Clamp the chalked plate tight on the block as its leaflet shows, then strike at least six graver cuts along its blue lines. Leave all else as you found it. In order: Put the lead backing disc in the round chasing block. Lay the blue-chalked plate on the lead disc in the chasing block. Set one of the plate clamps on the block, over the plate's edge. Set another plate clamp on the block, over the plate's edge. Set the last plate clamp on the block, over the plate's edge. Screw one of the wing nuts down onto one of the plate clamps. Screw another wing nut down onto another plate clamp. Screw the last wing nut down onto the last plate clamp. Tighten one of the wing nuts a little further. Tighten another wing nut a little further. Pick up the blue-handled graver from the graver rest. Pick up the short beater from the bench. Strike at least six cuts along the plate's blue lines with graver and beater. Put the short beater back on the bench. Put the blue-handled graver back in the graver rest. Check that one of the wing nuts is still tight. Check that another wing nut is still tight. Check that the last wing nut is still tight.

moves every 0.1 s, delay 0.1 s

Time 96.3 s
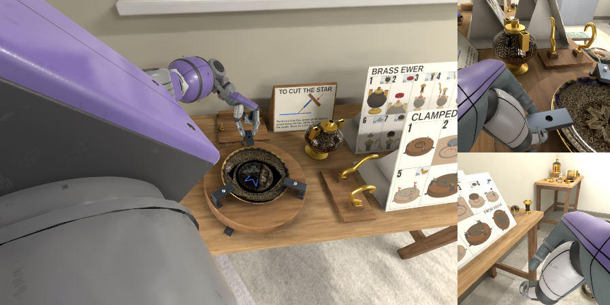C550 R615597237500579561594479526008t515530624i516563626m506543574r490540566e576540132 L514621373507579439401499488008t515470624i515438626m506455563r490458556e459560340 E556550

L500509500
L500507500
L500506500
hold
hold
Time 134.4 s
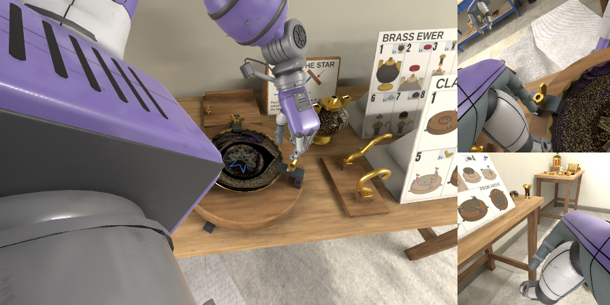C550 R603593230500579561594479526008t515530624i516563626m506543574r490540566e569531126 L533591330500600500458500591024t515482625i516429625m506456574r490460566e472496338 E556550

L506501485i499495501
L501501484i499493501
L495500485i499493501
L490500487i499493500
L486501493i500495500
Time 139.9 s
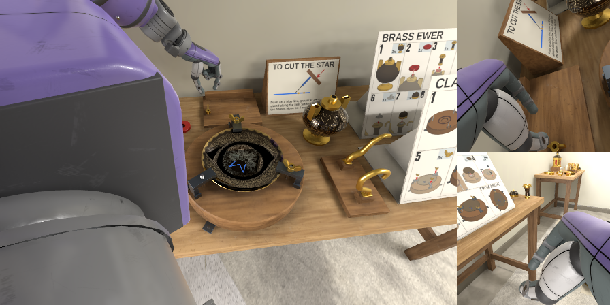C550 R603593230500579561594479526008t515530624i516563626m506543574r490540566e569531126 L481589391501600500413500450016t515475624i515431626m506457574r490460566e435493330 E556550

L490531511500498500500
L496527504
L500515500
hold
L501500500
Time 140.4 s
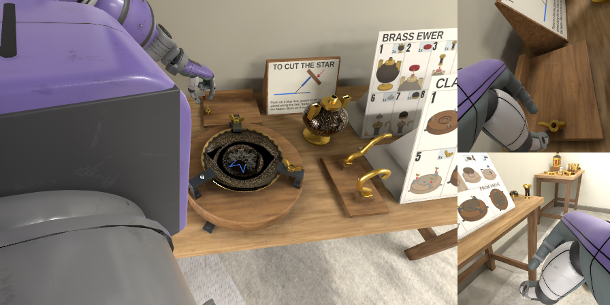C550 R603593230500579561594479526008t515530624i516563626m506543574r490540566e569531126 L477602395500600500415500448016t515475624i515431626m506457574r490460566e433505334 E556550

hold
hold
L503507499
L505515499
L505520499
L504521499500499501500
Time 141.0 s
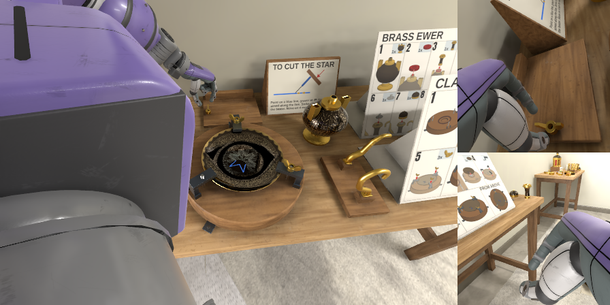C550 R603593230500579561594479526008t515530624i516563626m506543574r490540566e569531126 L479605395500600500415500448016t515475624i515431626m506457574r490460566e433508335 E556550

L503517500
L501513500501500500500
L500507500
hold
hold
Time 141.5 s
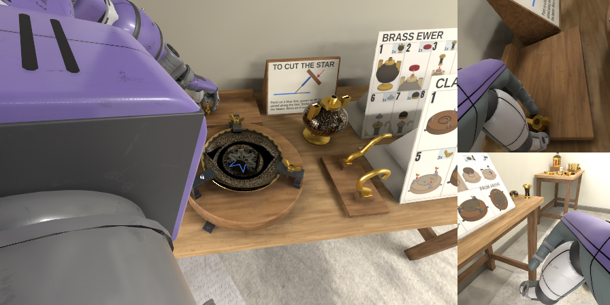C550 R603593230500579561594479526008t515530624i516563626m506543574r490540566e569531126 L480613395500600500415500447016t515475624i515431626m506457574r490460566e433514337 E556550

hold
Lt500495500i500506500
Lt500489500i500511500
Lt500495499i500506498r500500499
Lt502482495i503518494m500500497r500500497
Lt504470487i506529486
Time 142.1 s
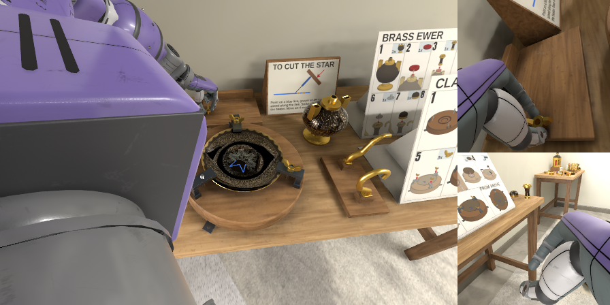C550 R603593230500579561594479526008t515530624i516563626m506543574r490540566e569531126 L480613395500600501415500447006t515468624i516439625m506456574r490460566e433514337 E556550

Lt505463482i507535482m500500497r500500497
L500495500i507534481m500500497r500500497
L500487500m500500497r500500497
L501479499500502500500m500500497r500500497
L500474498500506500500t504466483i506532482m500500497r500500497
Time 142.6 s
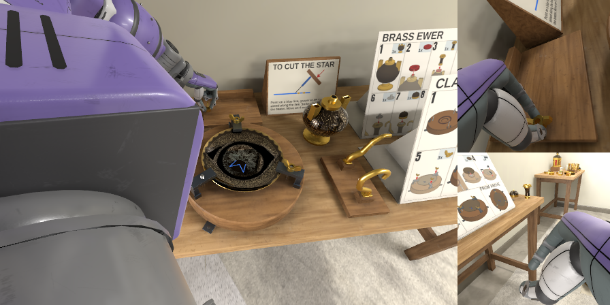C550 R603593230500579561594479526008t515530624i516563626m506543574r490540566e569531126 L480609395500600501415500447002t515466624i516441625m506456569r490460561e433512336 E556550

L500475492500511500500t504468484i506531484m500500497
L500480483499515500500t504469486i506530485m500500497r500499498
L501486477499518500500t504470486i505529485m500500497r500499498
L502490474500519500500t504471487i505528486m500500497
L501492473500518500500t504472488i505528487m500499498r500499499
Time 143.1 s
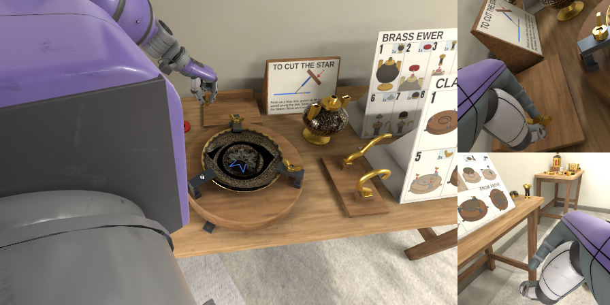C550 R603593230500579561594479526008t515530624i516563626m506543574r490540566e569531126 L480599387500600500404500471002t515465623i516440625m507456564r490459557e432503333 E556550

L501493472500518500500t504473488i505527487
L502494472499519500500r500499499
L502494472499519500500t504474489i504526488e495494494
L501494471499519500500e495494494
L501494472500518500500e497493495
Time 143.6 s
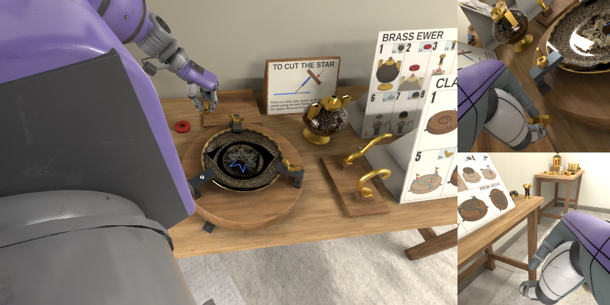C550 R603593230500579561594479526008t515530624i516563626m506543574r490540566e569531126 L481595371500600501400500505003t515465623i516440625m507455563r490457556e429498329 E556550

L501494472500518501500
L501494472499518500500
L502493472499519500500
L501493473500519500500
L501493472500519500500t504473488i504527487
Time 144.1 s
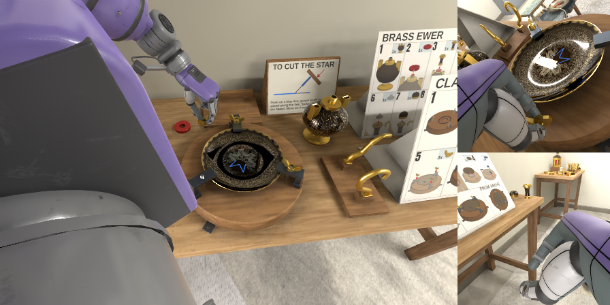C550 R603593230500579561594479526008t515530624i516563626m506543574r490540566e569531126 L482591356500600501408500539003t515465623i517440625m507455563r490457556e428494327 E556550

L501493472499518500500
L502492472499519500500
L502492473500518500500
L501492473500518500500
L501492472500519500500
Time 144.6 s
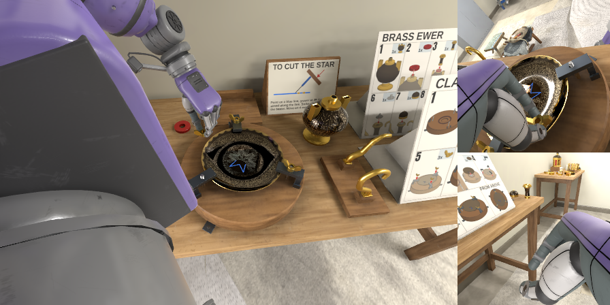C550 R603593230500579561594479526008t515530624i516563626m506543574r490540566e569531126 L482587341500600501427500568003t516465623i516440625m507455563r490457556e429489324 E556550

L502491472499519500500
L502491472499518500500
L501492473500518500500
L501492473500519500500
L501492473499518501500
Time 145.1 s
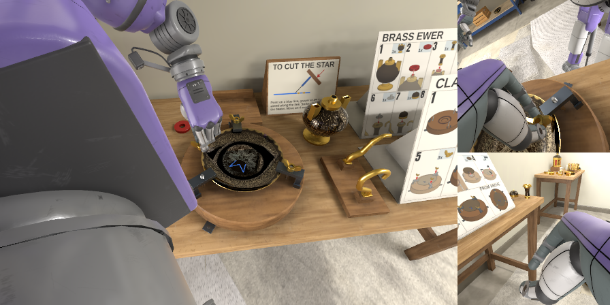C550 R603593230500579561594479526008t515530624i516563626m506543574r490540566e569531126 L483583326501600501455499589003t516465623i516440625m507455563r490457556e431484322 E556550

L501492472499518501500
L501499476500517500500
L501510484500514500500
L501518492499509500500
L500521498
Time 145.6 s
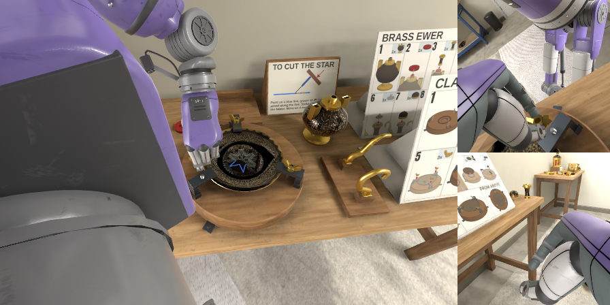C550 R603593230500579561594479526008t515530624i516563626m506543574r490540566e569531126 L484584314500600500483499599003t516465623i516440625m507455563r490457556e435483323 E556550

L500517500
Le498508504
hold
L500500500
hold
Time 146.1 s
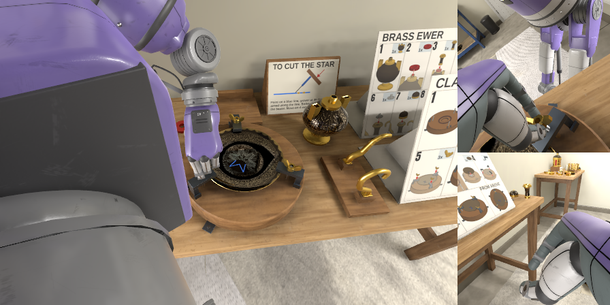C550 R603593230500579561594479526008t515530624i516563626m506543574r490540566e569531126 L484589314500600500485500599003t516465623i516440625m507455563r490457556e436488327 E556550

L500500501499500501500
L500501502496500503500
L501503502495500503500
L501505501498500502500
L500506500
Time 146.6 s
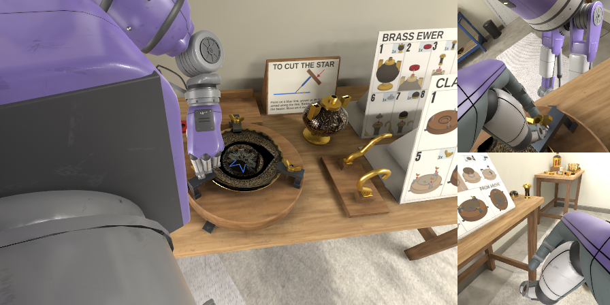C550 R603593230500579561594479526008t515530624i516563626m506543574r490540566e569531126 L484590314497600495485505599003t516465623i516440625m507455563r490457556e437490329 E556550

L500506500
L500505500500504500500
L500503500500512500500
L500501500500517500500
L500500500500519500500
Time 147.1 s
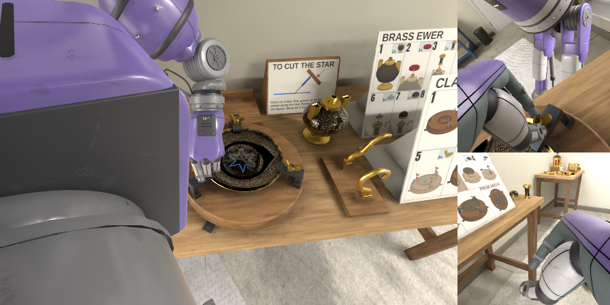C550 R603593230500579561594479526008t515530624i516563626m506543574r490540566e569531126 L484592314496600496496504600003t516465623i516440625m507455563r490457556e439493332 E556550

L499500500500519500500t504472488i505528487
L499500501500519500500
L499500500500519500500
L499500500500518500500t502474488
L499500500500518500500t501475489i506527487
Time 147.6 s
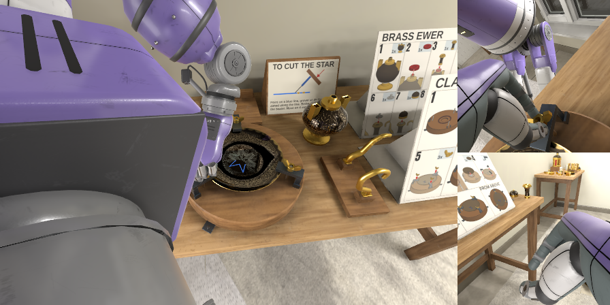C550 R603593230500579561594479526008t515530624i516563626m506543574r490540566e569531126 L484592314495600497531504595002t518464623i515440625m507455563r490457556e445495335 E556550

L499500500500519500500
L499500500500519500500t500476490i505526488
L499500500500519501500
L499500501500519500500
L499500501500519500500
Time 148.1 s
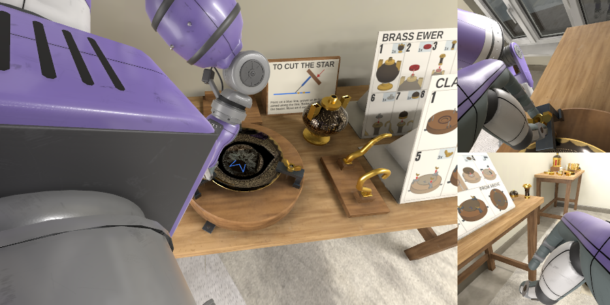C550 R603593230500579561594479526008t515530624i516563626m506543574r490540566e569531126 L484592314494600499561504579002t518465623i516440625m507455563r490457556e454494337 E556550

L499500500500519500500
L499500501500519500500
L499500501500519500500
L499500501501518500500
L499500501501514500500
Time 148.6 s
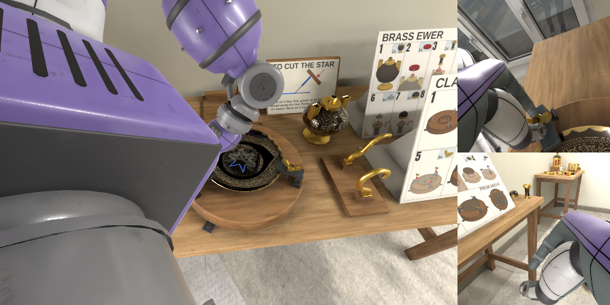C550 R603593230500579561594479526008t515530624i516563626m506543574r490540566e569531126 L484592314494600501585504553003t517465623i516440625m507455563r490457556e462492337 E556550

L499500501500507500500
hold
hold
L500500501t501481493i504521492
L500499502t500494498i501507498
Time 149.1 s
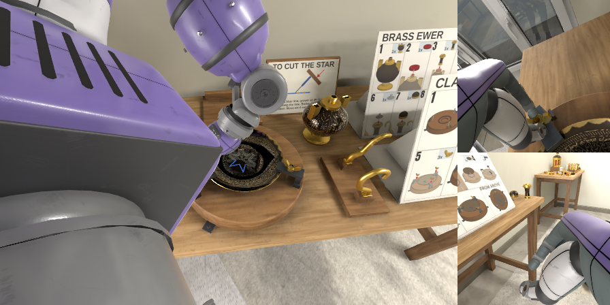C550 R603593230500579561594479526008t515530624i516563626m506543574r490540566e569531126 L484592314495600502589504545003t516465624i516440625m507455563r490457556e465491336 E556550

L501497503500500499500t500501500i499500500
L501496503500500498500t501501500i499499500
L502495503499500497500t501502500i500500499
L502494504499499497500t500503500i500500499
L501496510499496498500t500507500i500497499m500500502r500501502
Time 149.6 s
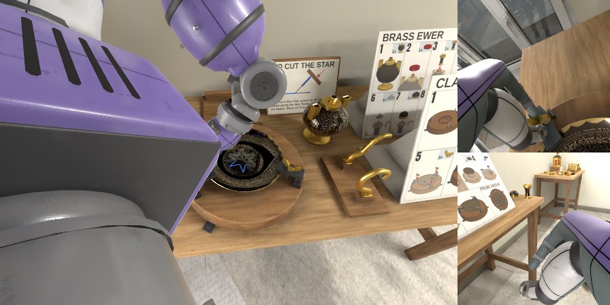C550 R603593230500579561594479526008t515530624i516563626m506543574r490540566e569531126 L485590315498600501589502545007t517466624i515435626m507455563r490457556e463491336 E556550

L500498516500493498500t499512501i500490500m500499504r500501505
L503500517500491499500t499512501i500490500m500500505r500502506
L507500515500491500500m500502508r500502506
L511500511500491500500t500504500r500501505
L514500506500491500500t500502500m500501505
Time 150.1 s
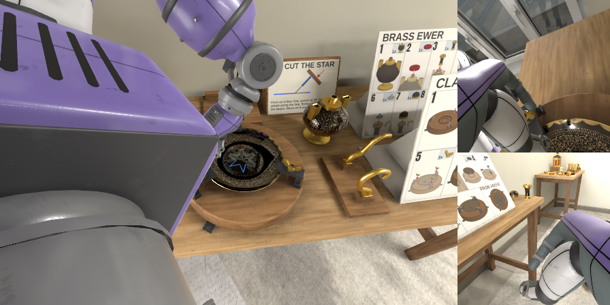C550 R603593230500579561594479526008t515530624i516563626m506543574r490540566e569531126 L487589322500600500582500557024t515480624i515425625m507456571r490460563e457492336 E556550

L514500500500491500500r500500502
L514500495500491500500r500500501
L510501490501491500500i500503500
L504500487500491500500i499503500
L498500486500491499500
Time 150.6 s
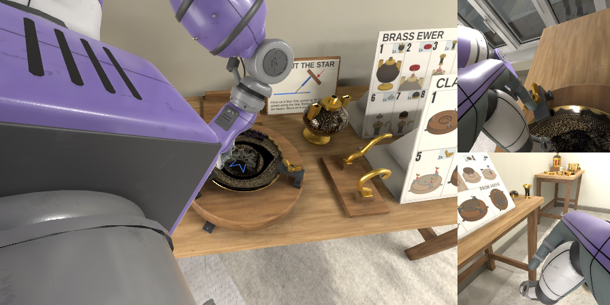C550 R603593229500579561594479526008t515530624i516563626m506543574r490540566e569531126 L493590320499600501572500570025t515482624i516426625m507457574r490460566e461493337 E556550

L493500486500491499500
L487500490500491500500i499497500
L484501494500491500500i499495501
L482501500500491500500i499493501
L482501504499491500500i499492501
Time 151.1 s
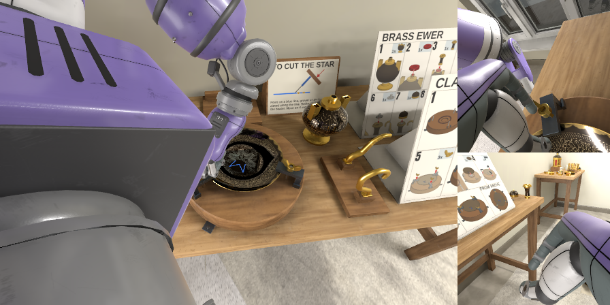C550 R603593230500579561594479526008t515530624i516563626m506543574r490540566e569531126 L488589316500600501559499581023t515482624i515431625m507457574r490460566e453493336 E556550

L484501509499491501500i499490501
L486501513500491501500i500488501
L490501516500492501500i500487501
L494502518500493502500i501488501
R498499501 L498503516500493502500
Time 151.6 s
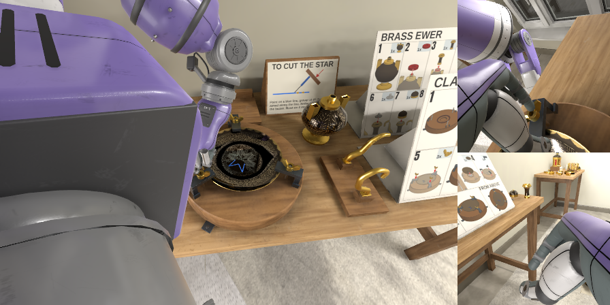C550 R603593230500579561594480526008t515530624i516563626m506543574r490540566e568531126 L484589322501600499543500590027t515481624i513422626m507457574r490460566e442494334 E556550

L503503513501493501500
L508502508501493501500i504504500
L512501502501493500500i504510500
L512501496501492500500i502514500
L508501491501491500500i500509500
